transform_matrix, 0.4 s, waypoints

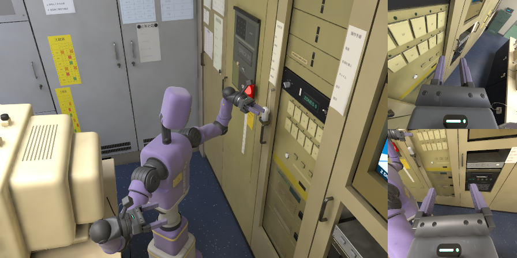R 227 -334 1324, 55 83 -7, 83 -55 2, 68. L 299 333 1375, 96 -24 -17, -23 -97 8, 28. Camera 686 -863 2078, -44 72 -54, 86 51 -2
right matrix: 0.023 0.832 0.554 0.227 0.070 -0.554 0.829 -0.334 0.997 0.020 -0.071 1.324; gripper: 0.068
left matrix: 0.186 -0.230 0.955 0.299 0.040 -0.970 -0.241 0.333 0.982 0.083 -0.171 1.375; gripper: 0.028

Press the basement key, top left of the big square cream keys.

right matrix: 0.022 0.832 0.554 0.227 0.070 -0.554 0.829 -0.334 0.997 0.020 -0.071 1.324
left matrix: 0.287 0.048 0.957 0.316 0.116 -0.993 0.015 0.370 0.951 0.107 -0.290 1.361; gripper: 0.000
